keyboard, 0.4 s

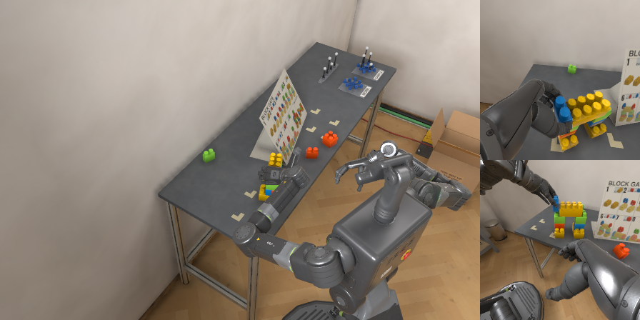R 464 1389 1193, -26 82 -51, -90 0 44, 80, tips 15 -1 125, 21 94 126, 4 94 126, -12 95 122, -28 96 107. L 145 1353 1226, 11 79 61, 98 1 -19, 50, tips 16 -13 124, 21 -79 126, 4 -78 126, -12 -73 122, -27 -73 109. Base. Camera 1540, 0 72 69, 100 0 0

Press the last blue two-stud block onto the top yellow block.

L> f3 w3 x15
